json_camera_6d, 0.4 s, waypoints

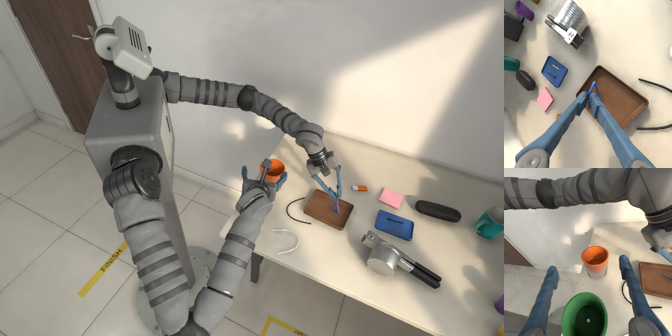R 42 20 1031, 14 -33 93, 99 14 -10, 124. L 305 94 1092, 46 80 39, -87 33 37, 2. Camera 944, 2 -70 -72
{"right": {"position": [0.042, 0.020, 1.031], "rotation": [0.096, -0.935, -0.341, 0.985, 0.139, -0.103], "gripper": 0.124}, "left": {"position": [0.305, 0.094, 1.092], "rotation": [-0.167, 0.507, -0.845, -0.871, 0.326, 0.368], "gripper": 0.002}}

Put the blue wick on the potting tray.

{"right": {"position": [0.036, 0.026, 1.024], "rotation": [0.096, -0.934, -0.343, 0.986, 0.137, -0.098], "gripper": 0.124}, "left": {"position": [0.265, 0.123, 1.137], "rotation": [-0.320, 0.482, -0.815, -0.809, 0.309, 0.501], "gripper": 0.000}}
